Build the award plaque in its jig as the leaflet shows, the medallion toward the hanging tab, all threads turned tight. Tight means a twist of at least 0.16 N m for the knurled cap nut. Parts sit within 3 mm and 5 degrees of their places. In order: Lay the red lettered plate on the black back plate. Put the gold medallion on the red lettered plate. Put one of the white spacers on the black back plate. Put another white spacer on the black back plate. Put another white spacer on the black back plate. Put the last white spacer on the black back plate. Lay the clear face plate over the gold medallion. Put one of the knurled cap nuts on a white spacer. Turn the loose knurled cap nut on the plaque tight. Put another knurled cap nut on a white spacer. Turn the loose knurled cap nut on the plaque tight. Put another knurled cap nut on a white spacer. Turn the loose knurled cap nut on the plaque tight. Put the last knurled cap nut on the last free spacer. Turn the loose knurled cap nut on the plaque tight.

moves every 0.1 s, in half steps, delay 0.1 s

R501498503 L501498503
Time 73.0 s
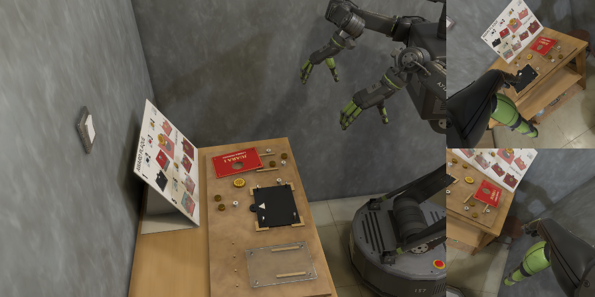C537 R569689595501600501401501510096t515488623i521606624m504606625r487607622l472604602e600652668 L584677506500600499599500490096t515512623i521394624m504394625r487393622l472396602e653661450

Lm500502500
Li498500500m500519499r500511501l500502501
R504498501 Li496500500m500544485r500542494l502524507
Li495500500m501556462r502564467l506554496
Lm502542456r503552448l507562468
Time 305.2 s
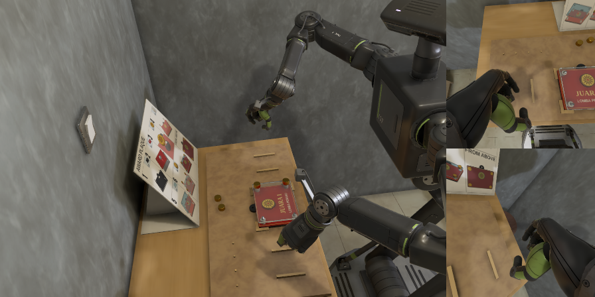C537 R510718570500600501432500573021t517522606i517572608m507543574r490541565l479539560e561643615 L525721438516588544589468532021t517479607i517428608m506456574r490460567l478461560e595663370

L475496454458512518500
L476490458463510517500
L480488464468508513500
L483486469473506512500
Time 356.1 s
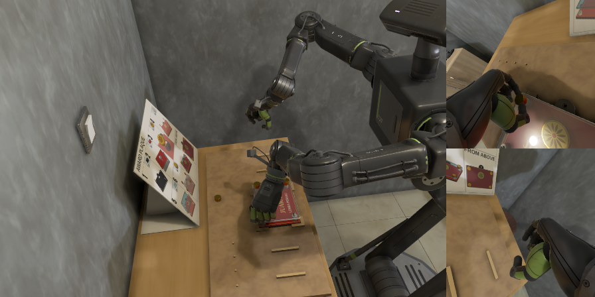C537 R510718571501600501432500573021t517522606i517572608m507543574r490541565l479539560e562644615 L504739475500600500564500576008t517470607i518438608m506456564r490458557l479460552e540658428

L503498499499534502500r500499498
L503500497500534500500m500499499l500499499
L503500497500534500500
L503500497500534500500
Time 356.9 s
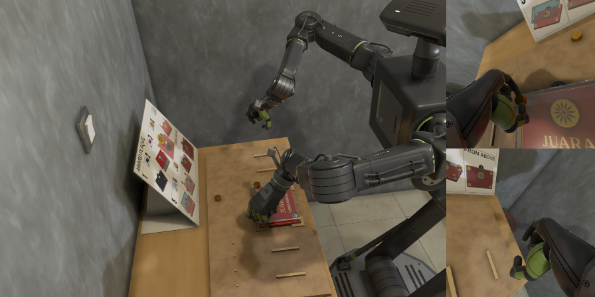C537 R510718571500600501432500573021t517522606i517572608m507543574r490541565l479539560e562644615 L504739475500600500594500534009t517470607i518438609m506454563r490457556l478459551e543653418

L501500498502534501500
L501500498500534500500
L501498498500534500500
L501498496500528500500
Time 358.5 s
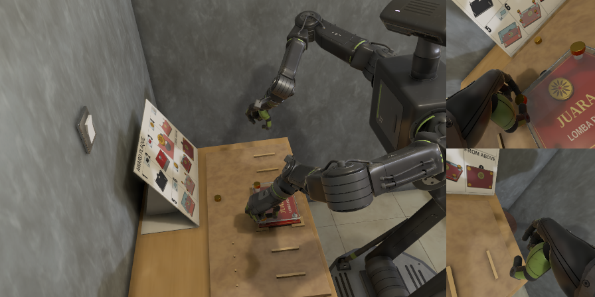C537 R510718571501600501432500573021t517522606i517572608m507543574r490541565l479539560e561643615 L504739475500600500598500481009t518470607i518438609m506454563r490457556l478459551e549650407

L501498498502532501500
L503498499500532500500e514510477
L503498499500532500500
L503500499502532501500e509502486
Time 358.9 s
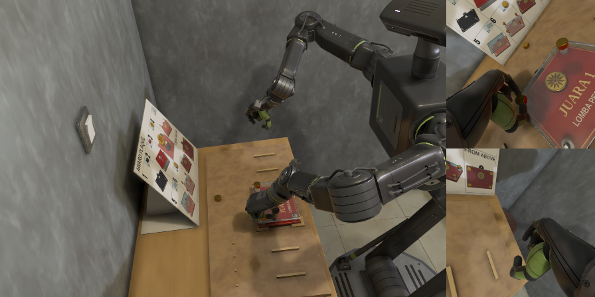C537 R510718571501600501432500573021t517522606i517572608m507543574r490541565l479539560e562644615 L504739475500600500591500458009t519470607i518438609m506454563r490457556l478459551e551652403

L503500499500532500500e505504491
L503500499500532500500e505504491
L503500499500528500500e504502493
hold
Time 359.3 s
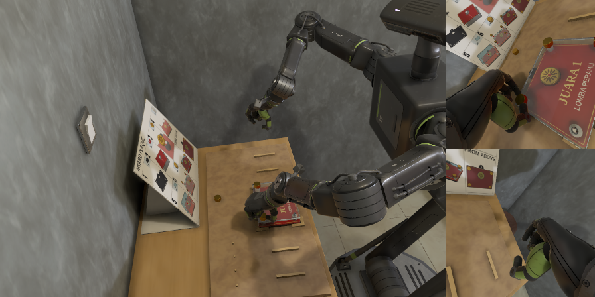C537 R510718571501600501432500573021t517522606i517572608m507543574r490541565l479539560e561643615 L503739475500600500579500439009t520470607i518438609m506454563r490457556l478459551e553652401

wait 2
Lt499482491i504519488
Lt499491496i502509495
Lt500501500i500499500
Lt500503500i500498500
Lt500505501i499496500
Lt498507501i499493499m500501504r500502502l500501502
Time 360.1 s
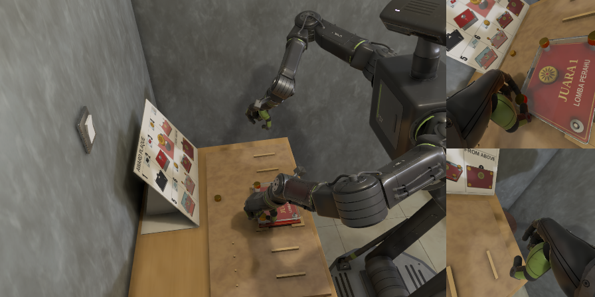C537 R510718571500600501432500573021t517522606i517572608m507543574r490541565l479539560e561643615 L504739475500600500578500438012t520472607i517436609m506454563r490457556l478459551e553652401

L500498500502502501500t497503500i499493499m500501506r500502506l501502505
L500496500i500497499r500500505l500501504
L501496498500500500500t498499499m500500506r500501503
Lt499499499i500502500m500501505r500500502l500500502
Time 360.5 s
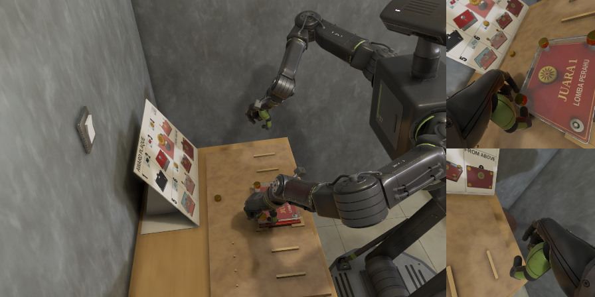C537 R510718571500600501432500573021t517522606i517572608m507543574r490541565l479539560e561643615 L503739475500600500578500437019t518476607i517429608m506456568r490459561l478460555e553652401

L502498501m500501505r500500502
Lr500500502
Lr500500502l500500502
L503498499r500500502
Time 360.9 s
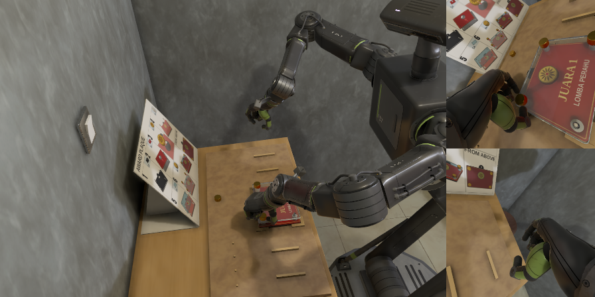C537 R510718571500600501432500573021t517522606i517572608m507543574r490541565l479539560e561643615 L503739475500600500578500437016t517475606i517431608m506457574r490459564l478460558e553652401

Lr500500502
Lr500500502l501500501
L503498499500498500500
L503498499500496500500r500501501
L504498499500480500500l500501501
L504496499500460500500
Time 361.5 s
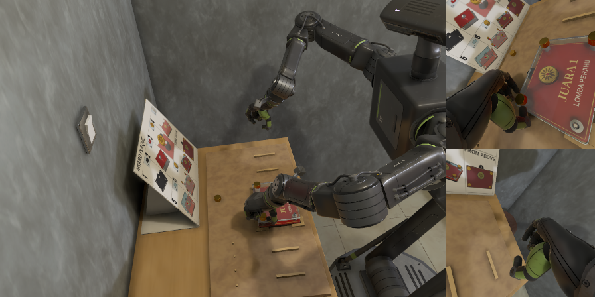C537 R510718571500600501432500573021t517522606i517572608m507543574r490541565l479539560e561643615 L504739475500600500580500440016t517475606i517431608m506457574r490460566l479460559e553654400

L503494499500434500500
L501492498499408502500
L502494501499394502500
L504496501498392499500e458526579
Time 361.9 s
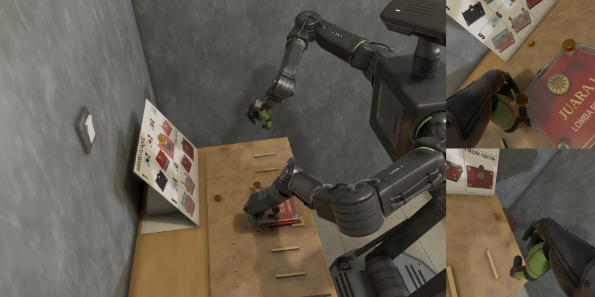C537 R510718570500600501432500573021t517522606i517572608m507543574r490541565l479539560e561643615 L504738475500600501600500492016t517475606i517431608m506457574r490460566l478461560e549661406

L504500501498390499500
L504502501497392501500
L506504502498392499500
L506504502499394497500e477514583
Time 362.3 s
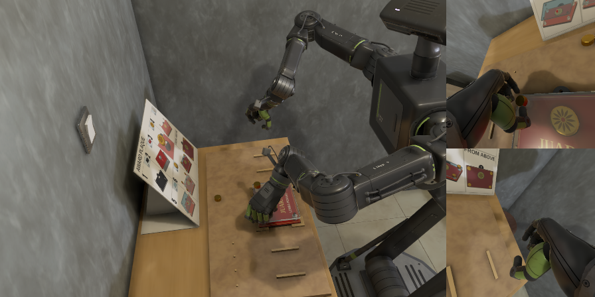C537 R510718571501600501432500573021t517522606i517572608m507543574r490541565l479539560e561643615 L504738475499600501574500568016t517475606i517431608m506457574r490460566l478461560e542668423

L506502500499424497500
L503496499498468499500
hold
hold
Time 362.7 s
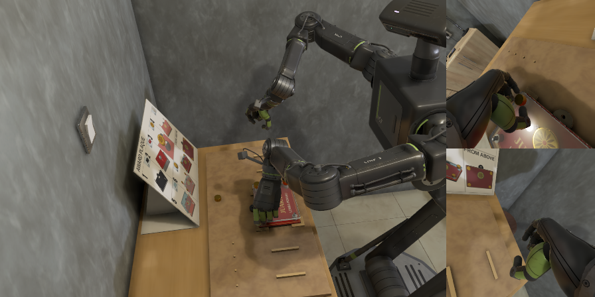C537 R510718571500600500432500573021t517522606i517572608m507543574r490541565l479539560e562644615 L504739476500600500537500593016t517475606i517431608m506457574r490460566l478461560e540669431

L503500499
hold
hold
hold
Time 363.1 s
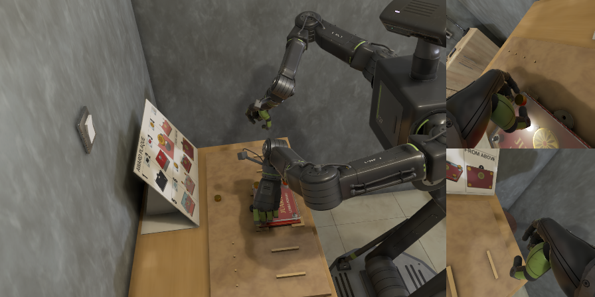C537 R510718571500600501432500573021t517522606i517572608m507543574r490541565l479539560e562644615 L505739476500600500537500593016t517475606i517431608m506457574r490460566l478461560e540669431

hold
L501500498t501495500i501505500
hold
L503498499500502500500i501505500
L503498499500504500500i500505500
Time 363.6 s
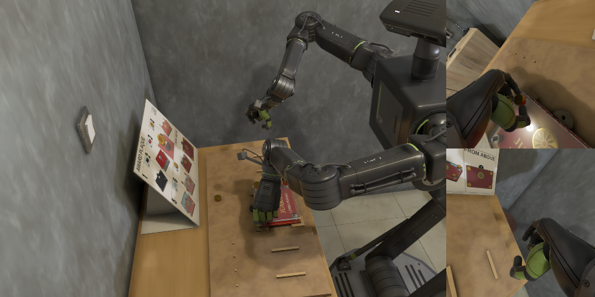C537 R510718571500600501432500573021t517522606i517572608m507543574r490541565l479539560e562644615 L504739476500600500538500593011t518472607i518435608m506457574r490460566l478461560e540669431

L503498499500510500500t500501499i500502499
L503498499500528500500t500499499i501504498m500500497r500500498l501499498
L503498499500540500500t500497498i501504497r500500497
L503496499499526502500t500499499i501503498m500500497l501499497
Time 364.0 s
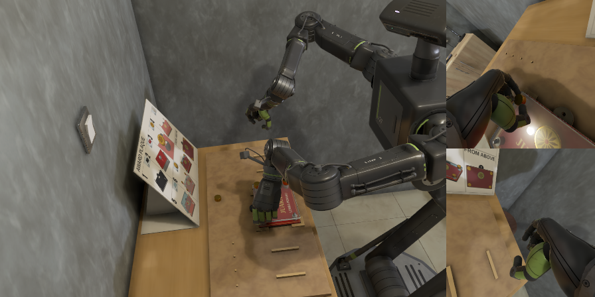C537 R510718571501600501432500573021t517522606i517572608m507543574r490541565l479539560e562644615 L505739475500600500551500586010t518472606i518437608m506457573r490460565l479461559e540667428

L503496499t499498499i500503499m500500497r500500497
Lt499499500m500500497r500500497l500500498
Li500504499m500500497r500500497l500500498
Lm500500497r500499498l500500498
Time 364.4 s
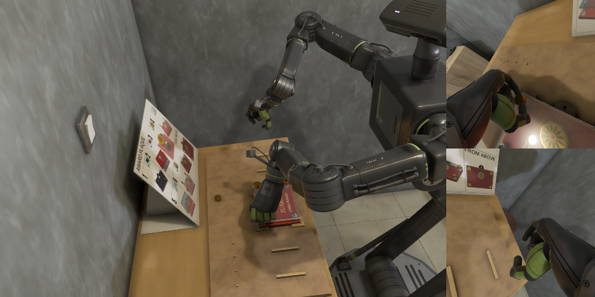C537 R510718571501600501432500573021t517522606i517572608m507543574r490541565l479539560e562644615 L504739476500600499557501582009t518471606i518436608m506456569r490460562l479460556e540666427

Lm500499498l500499498
Lt499498499r499499499
Lr499499499
Lm500500499r499499499l500500499
L501496496r500499499
Li501505498r500499499
